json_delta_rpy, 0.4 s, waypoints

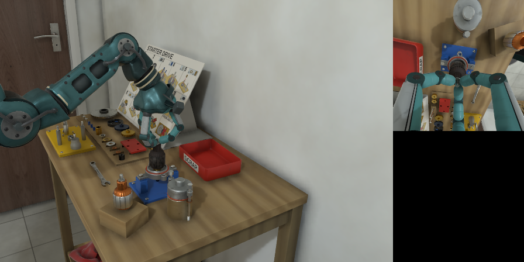R 565 30 127, 0 0 -100, -91 42 0, 10, tips 0 -16 135, 11 6 136, -10 6 136. Base. Camera 187 -659 494, 54 75 -39, 81 -58 2

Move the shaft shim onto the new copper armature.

{"arm": {"position": {"x": -0.1, "y": 0.0, "z": 6.8}, "rotation": {"roll": 0.0, "pitch": 0.0, "yaw": -0.1}, "grip": 0.00, "thumb": {"thumb_x": 0.0, "thumb_y": 1.5, "thumb_z": -1.4}, "index": {"index_x": -2.9, "index_y": -2.0, "index_z": -1.4}, "middle": {"middle_x": 2.4, "middle_y": -1.3, "middle_z": -2.1}}, "base": {"forward": -0.1, "left": 0.0, "turn_left": -0.1}}
